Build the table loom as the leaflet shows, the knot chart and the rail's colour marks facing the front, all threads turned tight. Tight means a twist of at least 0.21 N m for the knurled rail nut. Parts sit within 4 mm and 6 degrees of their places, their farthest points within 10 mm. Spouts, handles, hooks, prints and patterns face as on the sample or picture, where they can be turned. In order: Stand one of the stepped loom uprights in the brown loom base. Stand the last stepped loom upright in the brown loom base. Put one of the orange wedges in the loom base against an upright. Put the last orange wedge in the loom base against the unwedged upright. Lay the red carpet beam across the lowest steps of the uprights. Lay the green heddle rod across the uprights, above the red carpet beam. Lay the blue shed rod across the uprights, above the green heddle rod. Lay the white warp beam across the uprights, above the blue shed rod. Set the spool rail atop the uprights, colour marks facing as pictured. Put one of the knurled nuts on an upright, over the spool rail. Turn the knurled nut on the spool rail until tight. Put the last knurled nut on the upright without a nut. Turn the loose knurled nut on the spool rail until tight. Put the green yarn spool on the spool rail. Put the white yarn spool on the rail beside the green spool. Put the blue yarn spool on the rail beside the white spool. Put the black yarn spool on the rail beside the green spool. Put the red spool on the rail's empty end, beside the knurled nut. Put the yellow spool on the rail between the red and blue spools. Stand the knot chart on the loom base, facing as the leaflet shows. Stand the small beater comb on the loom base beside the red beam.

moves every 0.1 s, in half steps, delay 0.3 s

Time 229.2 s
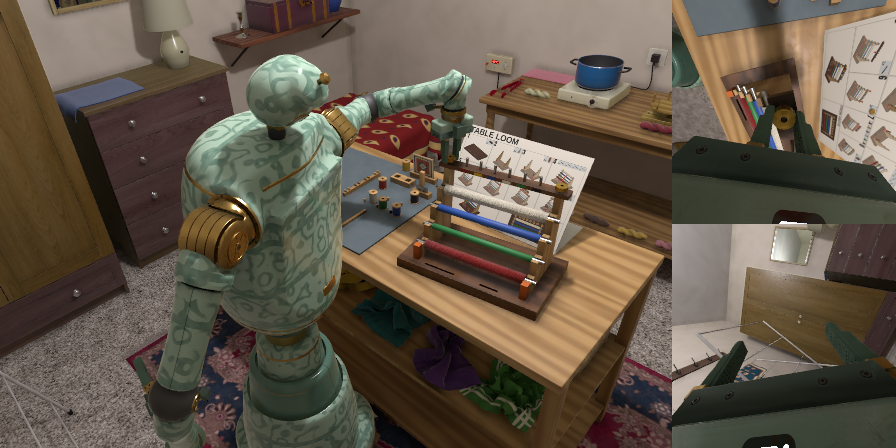C535 R367745468448459575510584553110e411702406 L574678587501600500595499532027e515651622

L501504498499610497500
L501504498499610497500e502492501
L501504498498610499500
L501504498498610499500e502492501
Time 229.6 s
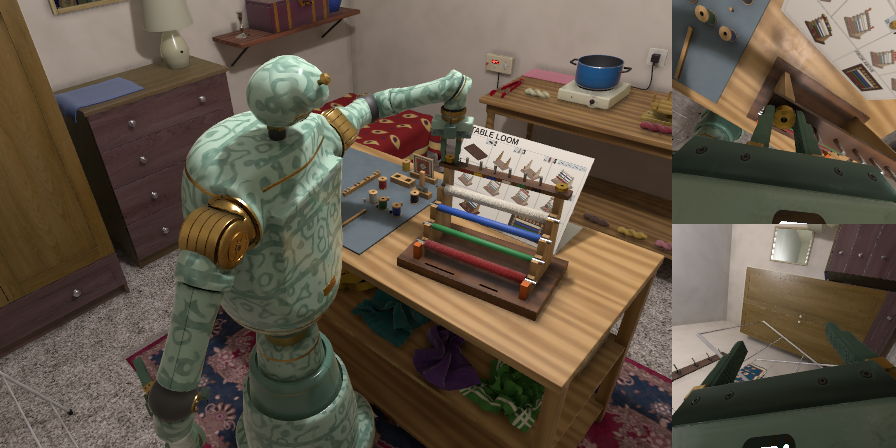C535 R367745468448459575510584553110e411702406 L574678587500600500590500455027e515651622

L501504498498610499500
L501504498498610499500e499494502
L501504498498610499500
L501504498498610499500e499494502
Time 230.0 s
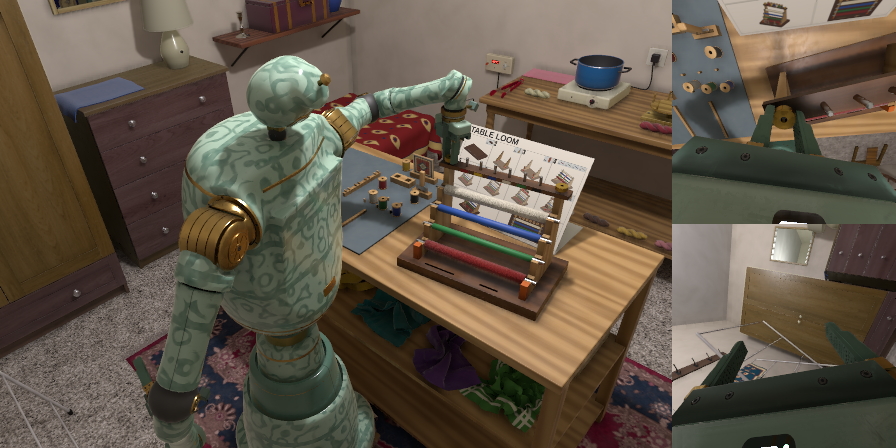C535 R367745468448459575510584553110e411702406 L574678587500600501531500405027e515650622

L501504498498608499500e499492502
L501504498498610499500
L501504498498610499500
L501504498498598499500
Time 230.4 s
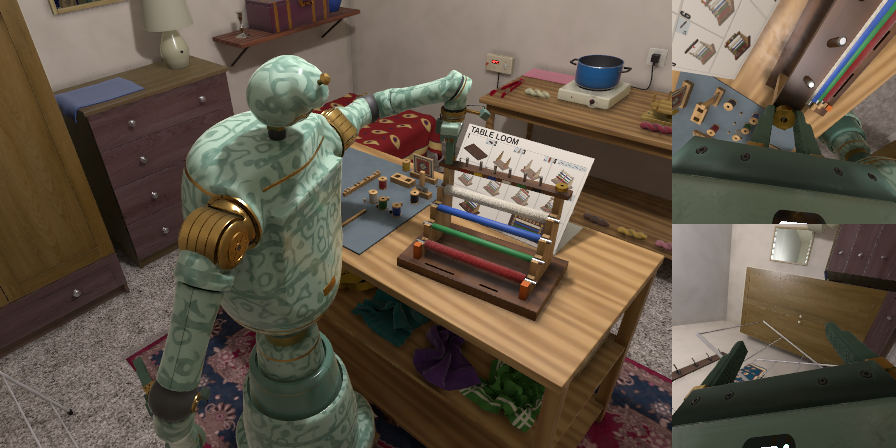C535 R367745468448459575510584553110e411702406 L574678587501600501454501411027e515651622

L501504498498578499500
L501504498498550499500
L501504498498522499500
hold
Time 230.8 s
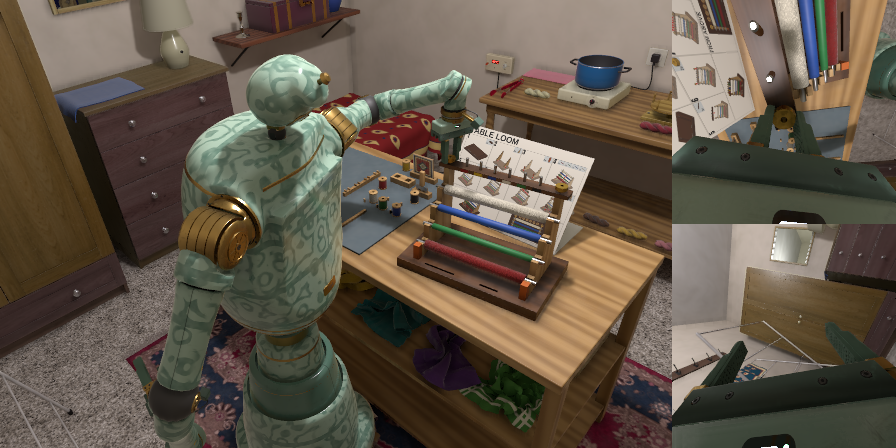C535 R367745468448459575510584553110e411702406 L574678587501600501406501467027e516653621

hold
L501504498498500499511
hold
hold
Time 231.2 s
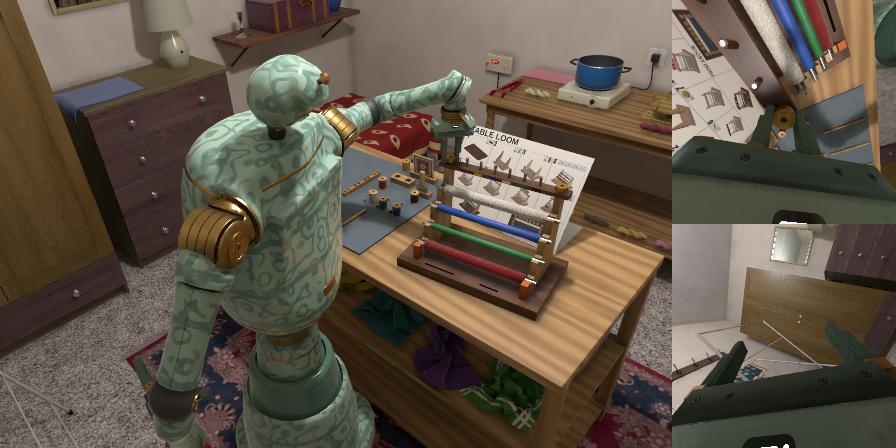C535 R367745468448459575510584553110e411702406 L574678587501600501401501489027e516654621

hold
L500502500500492500500
L500502500500460500500
L502502501500422500500
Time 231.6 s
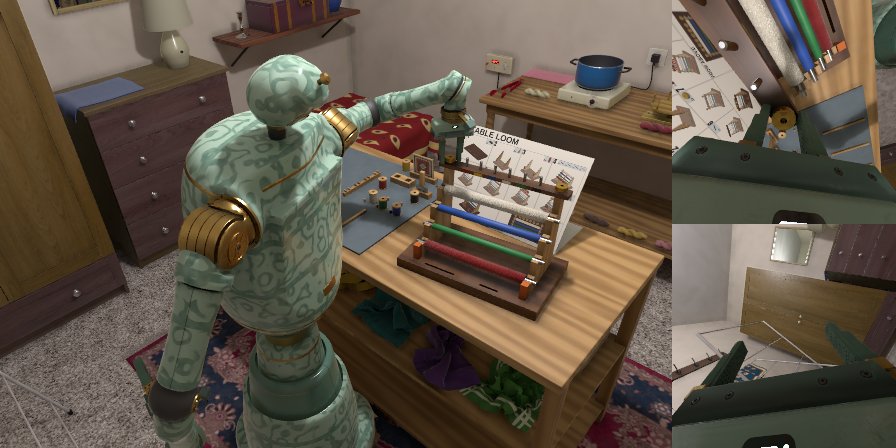C535 R367745468448459575510584553110e411702406 L574678586501600500401501489038e516654621

L502504501500400500500
L502502501500390500500
L500502500500388500500
L500502500500388500500
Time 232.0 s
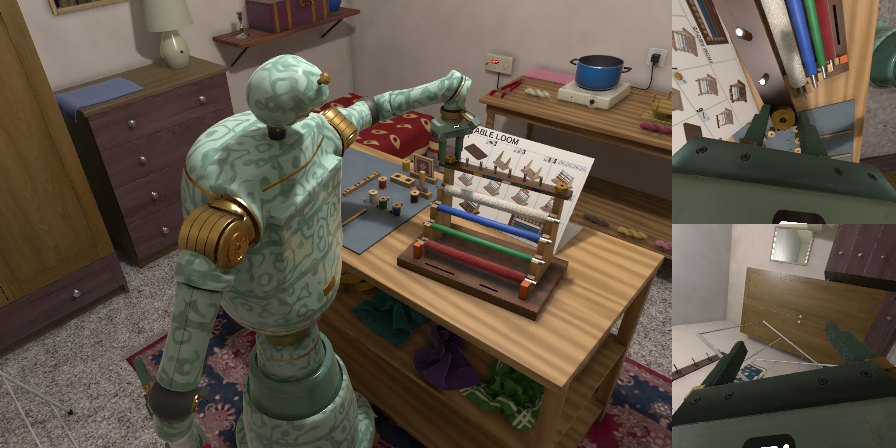C535 R367745468448459575510584553110e411702406 L574678586501600500408501462038e515653621

L499504502501388503500
L500504500501386503500
L502504501500386500500
L500502500500388500500e502492501
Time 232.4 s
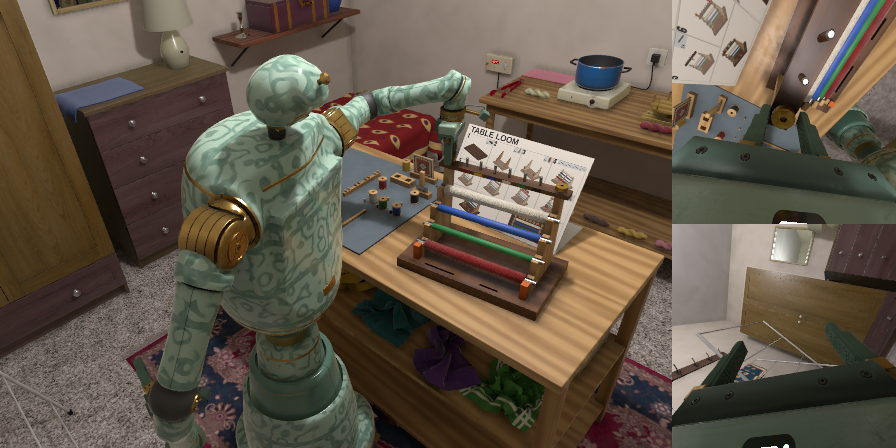C535 R367745468448459575510584553110e411702406 L574678586501600500462500407038e514649622

L500502500500388500500e503502499
L500504500502388501500
L500504500500386500500e502492501
L500504500499386502500e504496499
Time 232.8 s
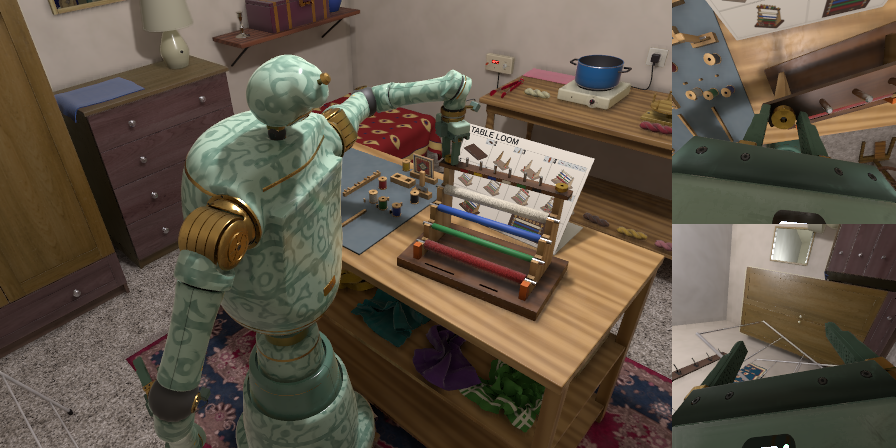C535 R367745468448459575510584553110e411702406 L574678586501600500542499409038e514646623

L500504500499388502500
L500502500500388500500e505498497
L500504500502388501500
L500502500500386500500e505500497
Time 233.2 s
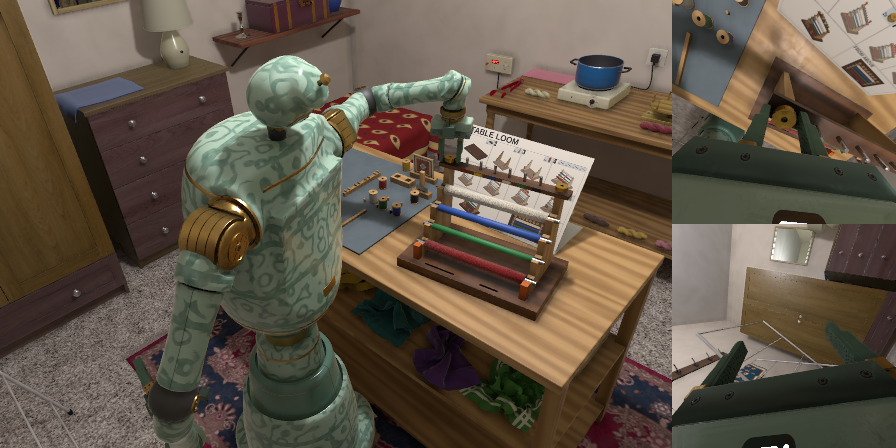C535 R366745468448459575510584553110e411702406 L574678586501600500595499469038e514646623

L500504500499386502500
L500504500499386502500e504496499
L500504500499388502500
L503502499500388500500e504496499
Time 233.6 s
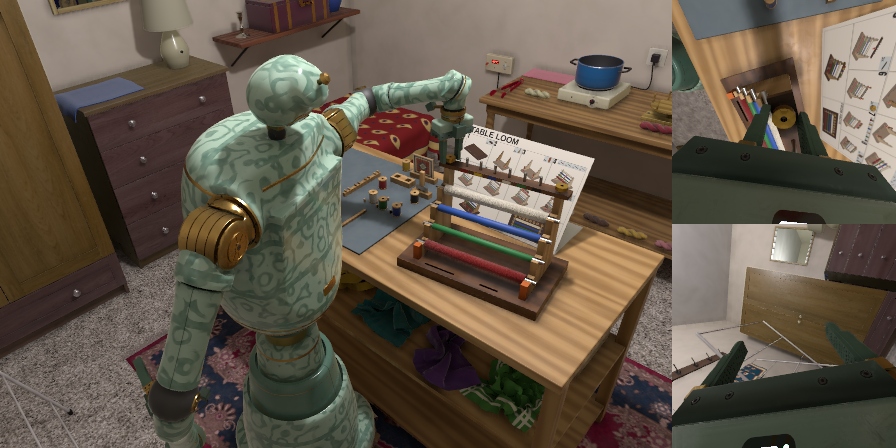C535 R367745468448459575510584553110e411702406 L574678586501600500588499547038e514646623

L500504500502386501500e504496499
L500504500502386501500
L500504500500388500500e503498499
L500504500500388500500
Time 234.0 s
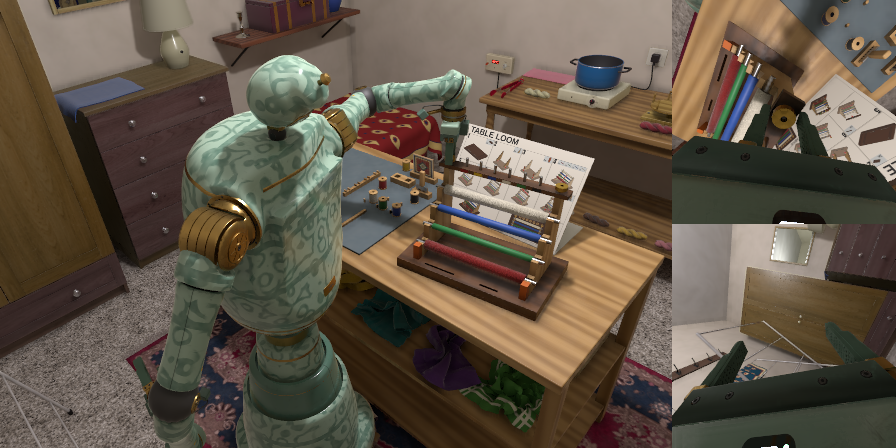C535 R367745468448459575510584553110e411702406 L574678586501600500526500597038e514646623

L500504500500386500500e503500499
L500504500500392500462
L501502498500418500500
L501504498500450500500
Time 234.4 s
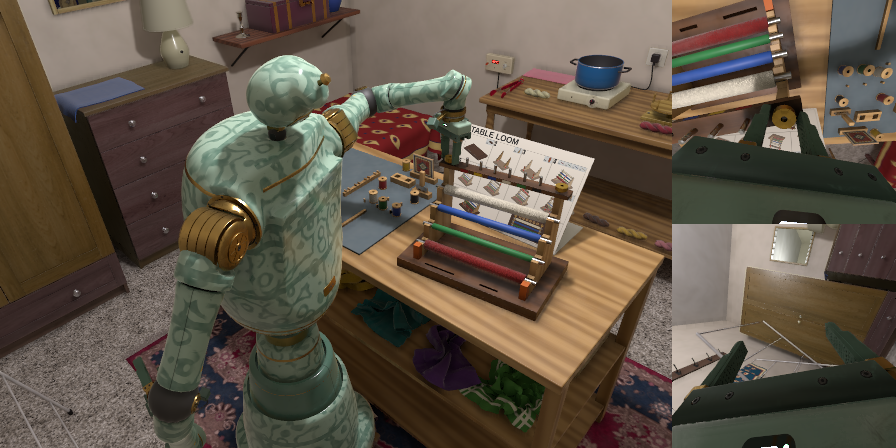C535 R367745468448459575510584553110e411702406 L574678586501600500448500585038e514646623

L500504500500490500500
L500506500500524500500
L500506500500558500500
L500506500500584500500
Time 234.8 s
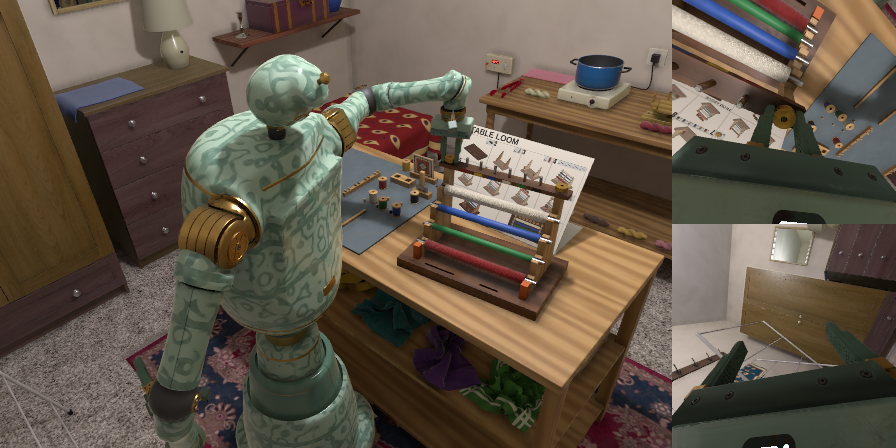C535 R367745468448459575510584553110e411702406 L574678586501600500409501541027e513645623

L500506500500602500500
L501506498500608500500
L501506498498610499500e508518494
L501506498498612499500
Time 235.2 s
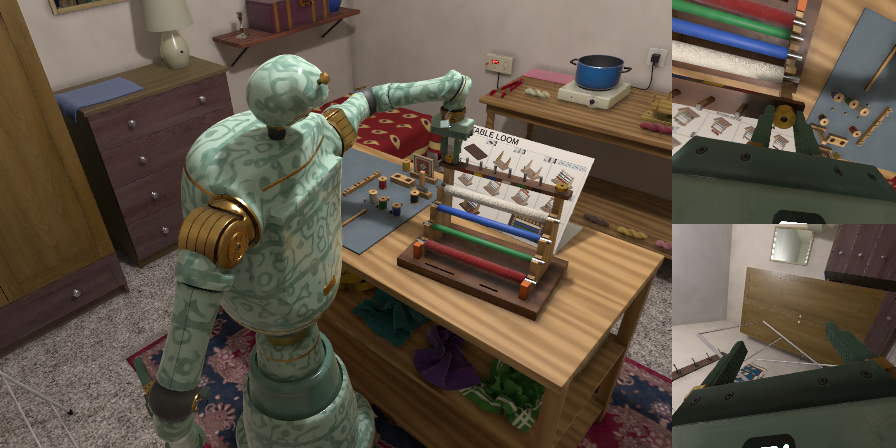C535 R367745468448459575510584553110e411702406 L574678586501600500428501570027e514646623

L501506498498612499500e505508497
L501506498498612499500
L501506498498610499500e502496501
L501506498498610499500
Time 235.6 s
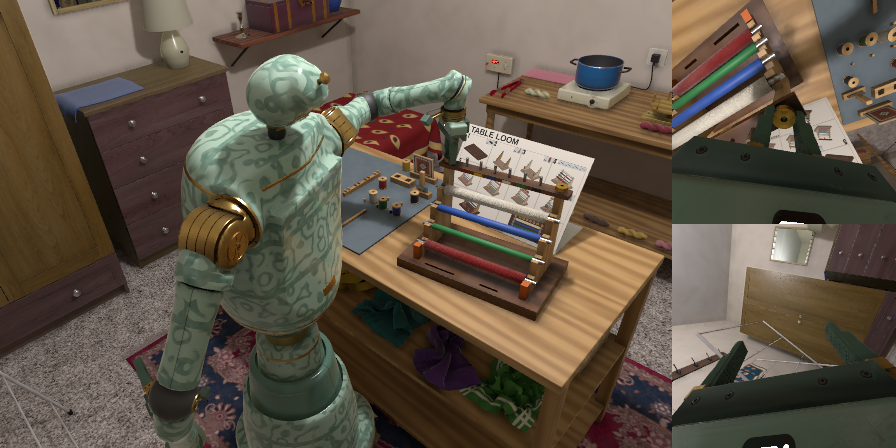C535 R367745468448459575510584553110e411702406 L574678587501600500498500600027e515650622

L500506500498612499500e499490502
L501506498498612499500
L501506498498612499500e502492501
L501506498498610499500
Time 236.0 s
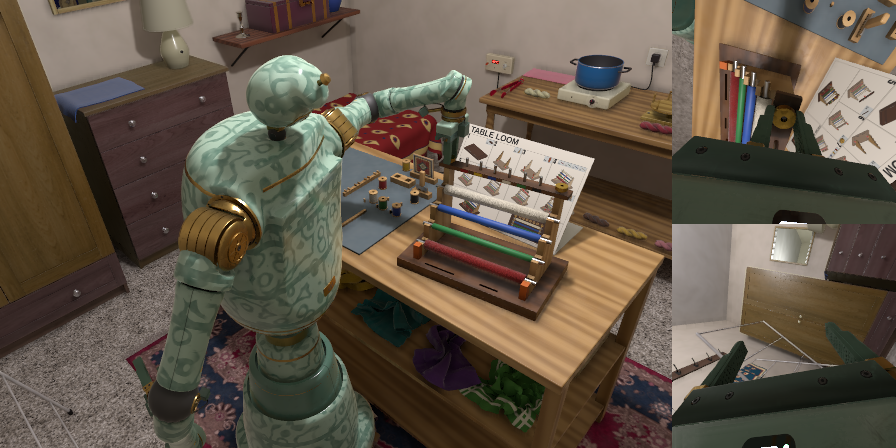C535 R367745468448459575510584553110e411702406 L574678587501600501569499572027e515651622

L501506498498610499500e499494502
L500504500498610499500
L500504500498610499500e499494502
L501504498498610499500
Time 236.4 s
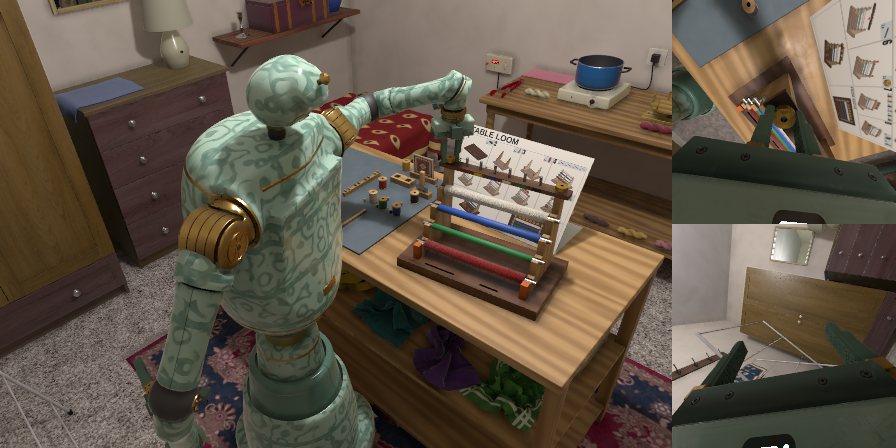C535 R367745468448459575510584553110e411702406 L574678587500600501600500501027e515651622

L501504498498610499500e502492501
L501504498498610499500
L501504498498610499500e499494502
L501504498498610499500
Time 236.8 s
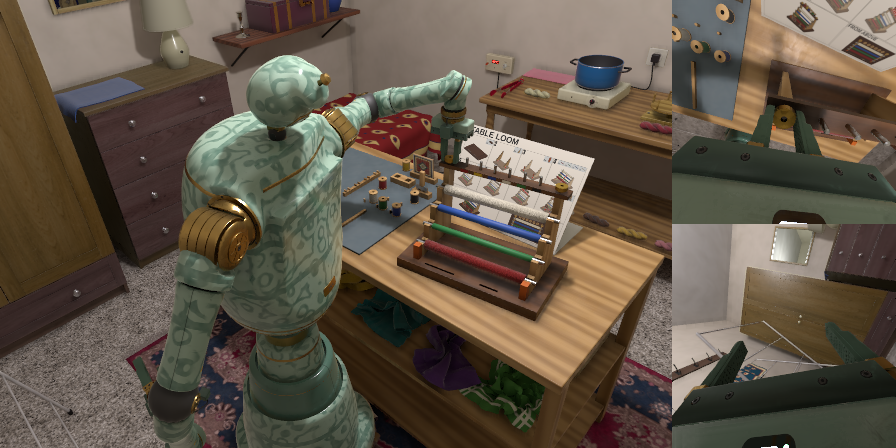C535 R367745468448459575510584553110e411702406 L574678587500600501571500430027e515651622

L501504498496610499500e499494502
L501504498496610499500
L501504498498610499500e499494502
L501504498498610499500
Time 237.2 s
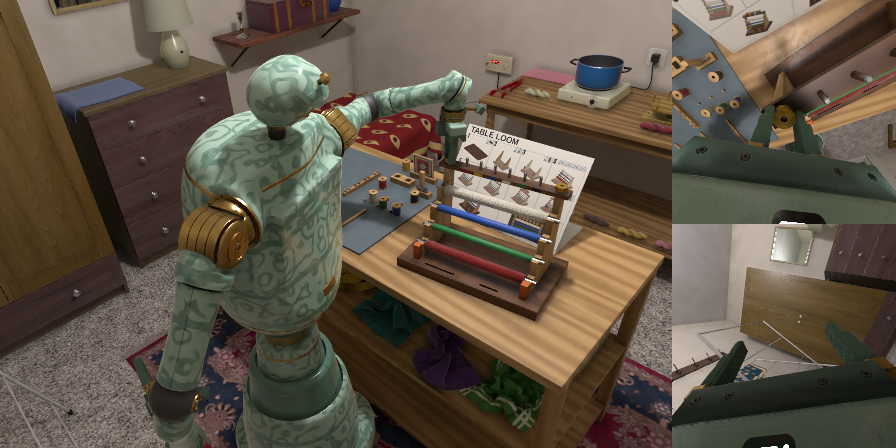C535 R367745468448459575510584553110e411702406 L574678587500600501510501400027e515651622

L501504498498610499500
L501504498498606499500
L501504498496588499500
L501504498498566499500
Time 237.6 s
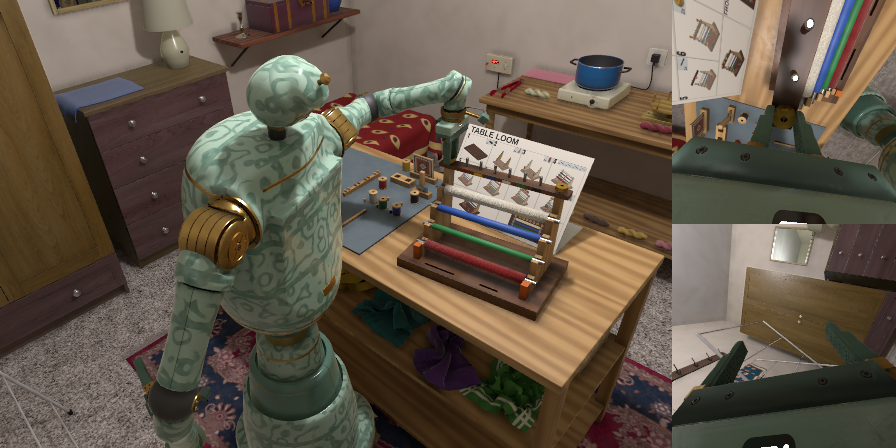C535 R367745468448459575510584553110e411702406 L574678587501600501429501430027e515651622

L501504498498536499500
hold
hold
L501504498498500499511
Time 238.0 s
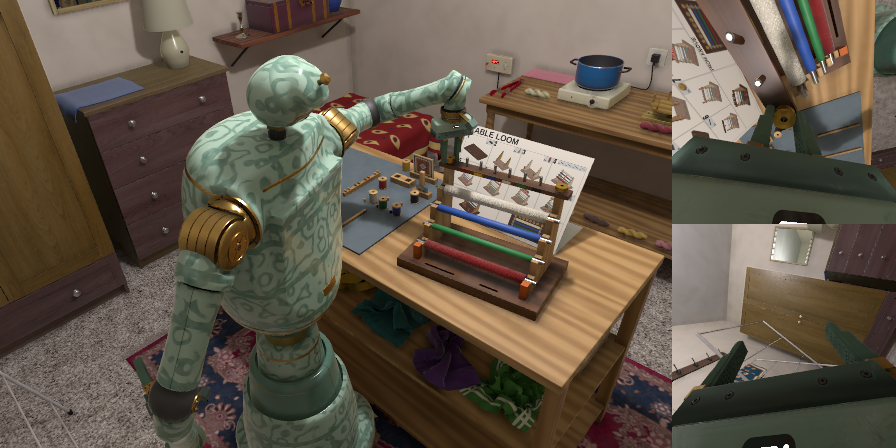C535 R367745468448459575510584553110e411702406 L574678587501600501401501486027e516655621

hold
hold
L501504498500498500500
L500504500500492500500
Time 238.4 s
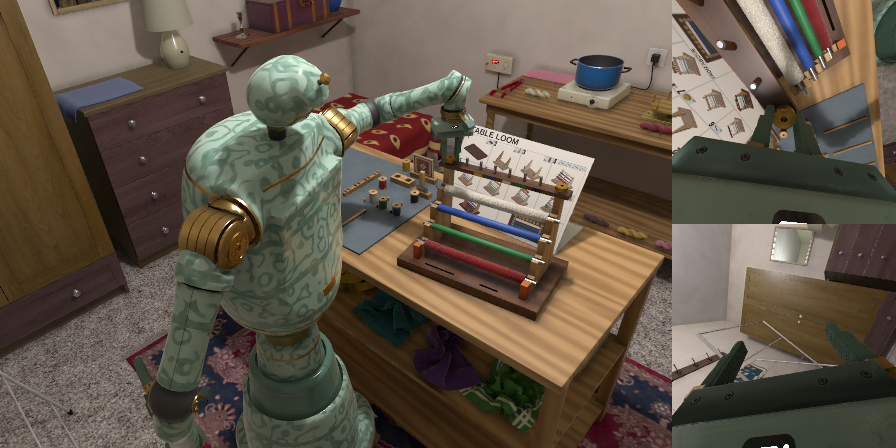C535 R367745468448459575510584553110e411702406 L574678587501600500400501492037e516655620

L502502501500462500500
L502502501500428500500
L500502500502406501500
L500504500502398501500
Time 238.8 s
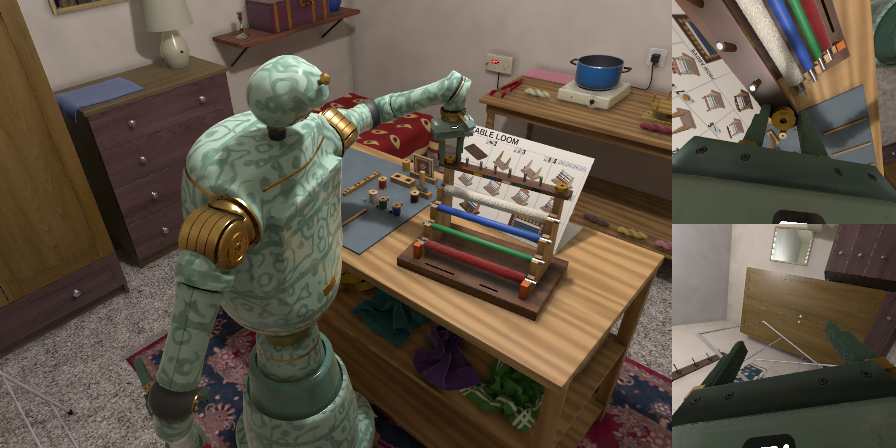C535 R367745468448459575510584553110e411702406 L574679586501600500401501490038e516655620

L500502500500396500500
L502502501500394500500
L501504503500396500500
L500504500500396500500
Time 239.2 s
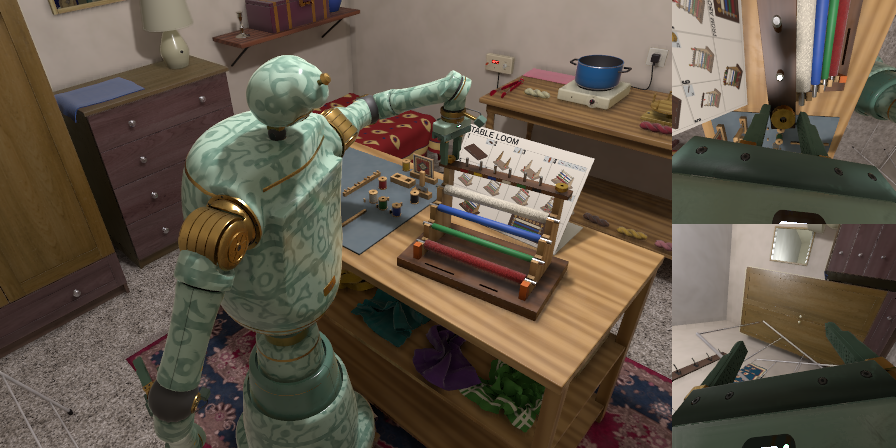C535 R367745468448459575510584553110e411702406 L574679586501600501424501435038e515651622

L500502500500394500500
L500502500500394500500
L500504500499394502500e502492501
L500504500499396502500
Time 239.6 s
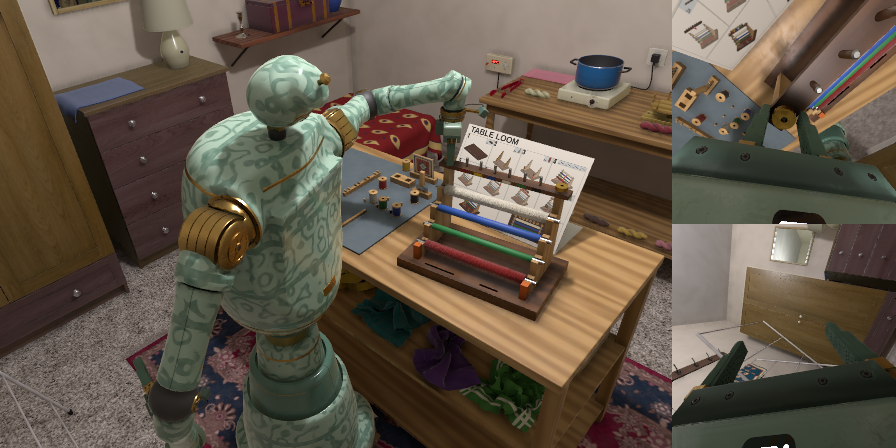C535 R367745468448459575510584553110e411702406 L574679586501600500490500401038e514648623

L502504501500396500500e504494499
L500504500502400501462e505502497
L500504500500424500500
L500502500500452500500
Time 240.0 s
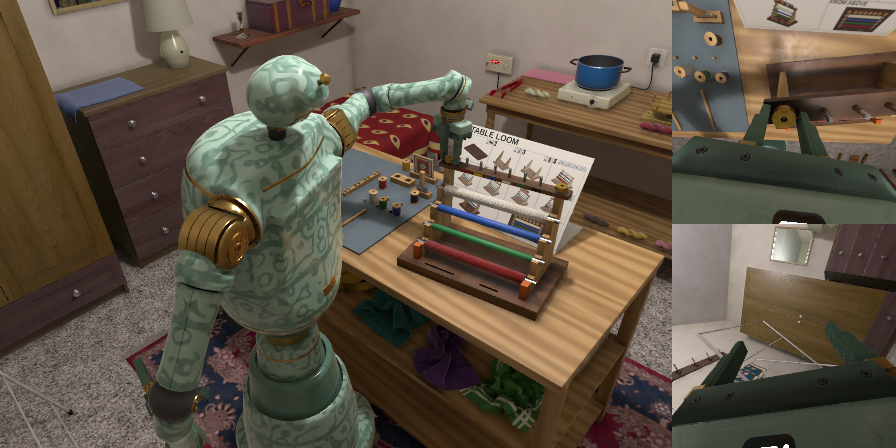C535 R367745468448459575510584553110e411702406 L574679586501600500561499421038e513646623

L500504500500490500500
L500504500500526500500
L500504500500558500500
L500504500500582500500
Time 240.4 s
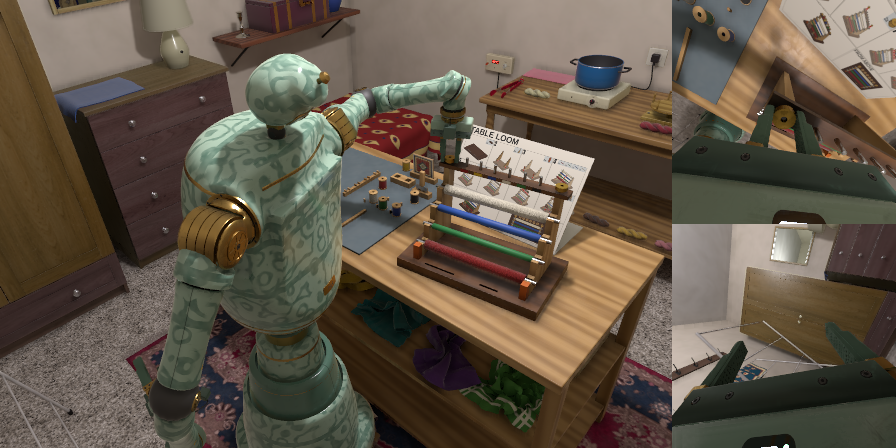C535 R367745468448459575510584553110e411702407 L574679587501600500594499466029e513647623

L500504500500596500500
L500504500500602500500
L501504498498604499500
L501504498498604499500e504500499
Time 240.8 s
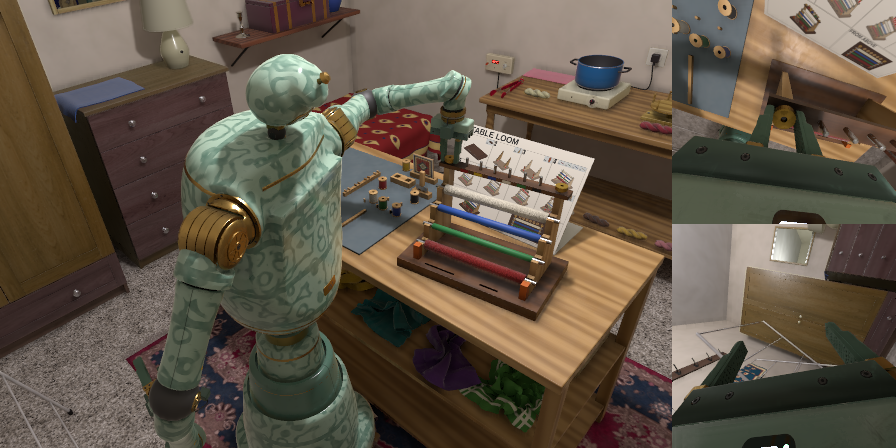C535 R367745468448459575510584553110e411702407 L574679587501600500576499435029e514648622

L501504498498606499500
L501504498498606499500e502494501
L503504499498606499500
L501504498498604499500e502494501
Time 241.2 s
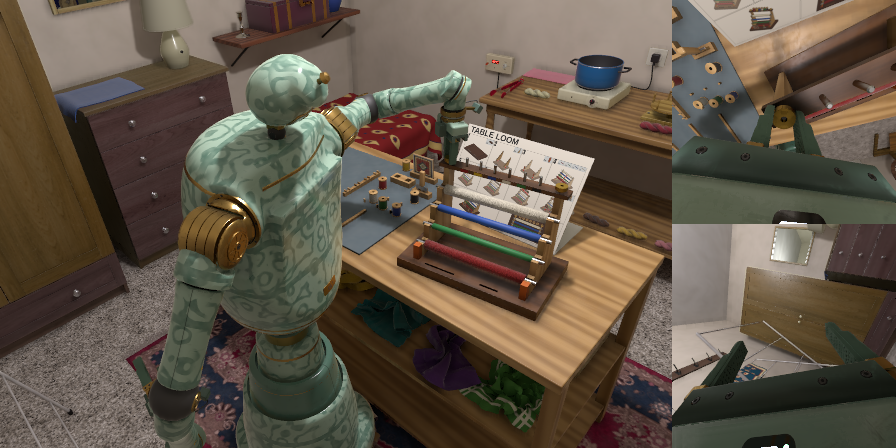C535 R367745468448459575510584553110e411702406 L574679587501600500512500401027e515651622

L500504500498588499500
L500504500498564499500e502492501
L500504500500536500500
hold
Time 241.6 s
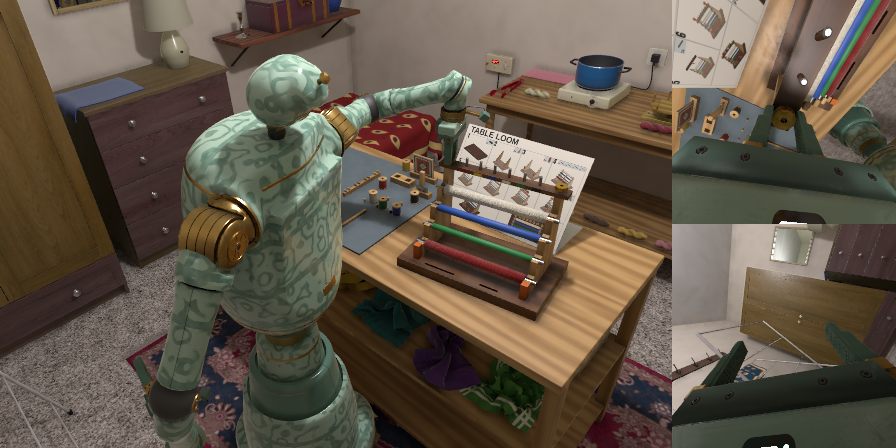C535 R367745468448459575510584553110e411702406 L574679587501600500442501419030e515651622

hold
L501504498498540499500
L501504498498576499500
L500504500500566500500
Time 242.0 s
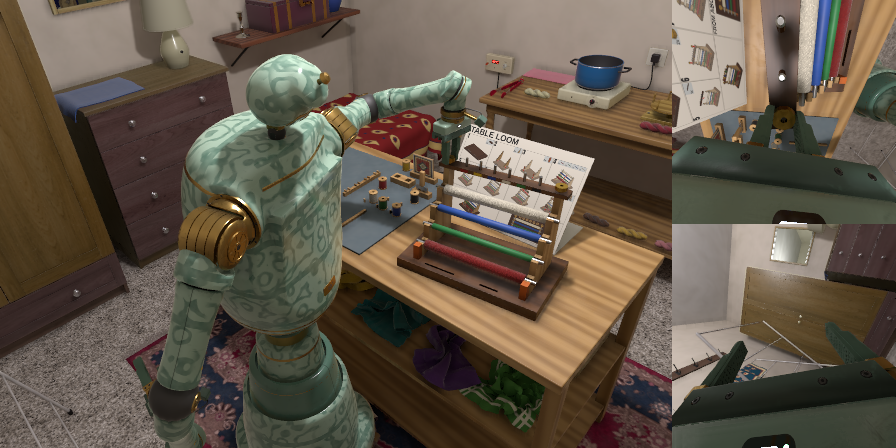C535 R367745468448459575510584553110e411702406 L574679587501600500420501440027e515651622

hold
hold
hold
L502504501498502499513
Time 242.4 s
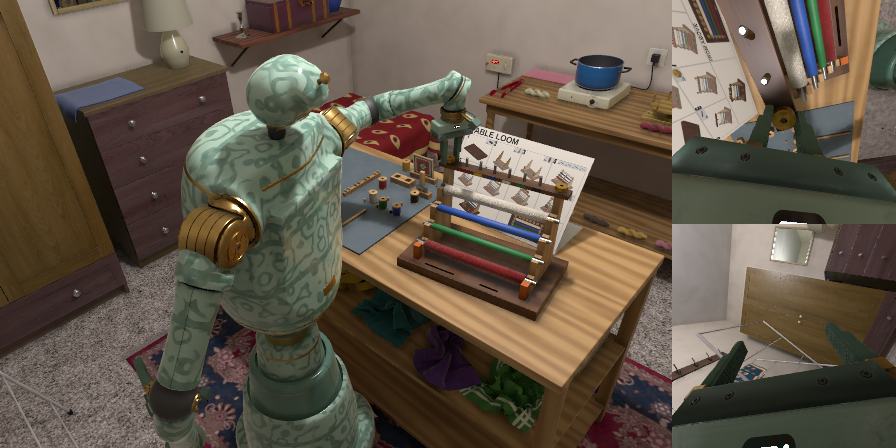C535 R367745468448459575510584553110e411702406 L574679587501600500404501471030e515653621

hold
hold
L501502498
hold
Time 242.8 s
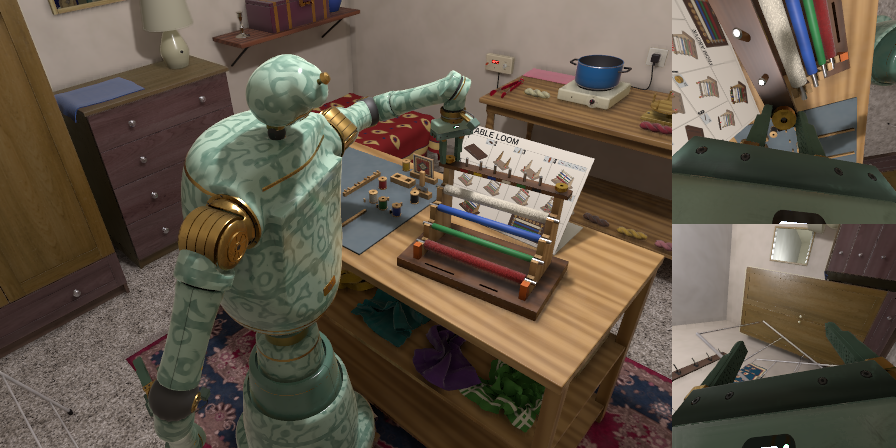C535 R367745468448459575510584553110e411702406 L574679587501600500404501474042e515653621

hold
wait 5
L501482498
L500464500
L496462505502496501500
